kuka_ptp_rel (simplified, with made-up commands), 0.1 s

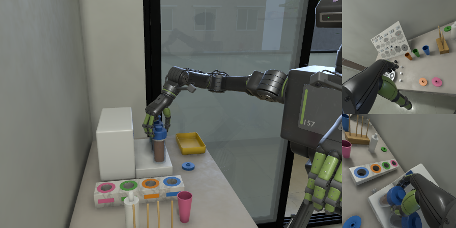R joints 127 105 -115 118 77 -69 17, 379 -466 166, -1 0 -100, 100 -2 -1, 51, tips 14 14 124, 24 80 125, 5 80 125, -10 42 56, -22 41 51. L joints 98 47 -71 121 72 -97 69, 449 157 277, 0 0 -100, -100 0 0, 96, tips 15 12 123, 21 -106 124, 4 -106 125, -13 -107 122, -28 -104 102. Torso joints 399. Base. Camera 925 314 553, -58 -75 -32, -79 61 0

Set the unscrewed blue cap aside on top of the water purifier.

R: PTP_REL {A1 2.59, A2 -1.27, A3 -2.61, A4 -4.57, A5 7.91, A6 -1.42, A7 -14.17}
R: GRIP(36.4)
L: PTP_REL {A1 -0.05, A2 0.00, A3 -0.03, A4 0.03, A5 -0.06, A6 0.03, A7 0.03}
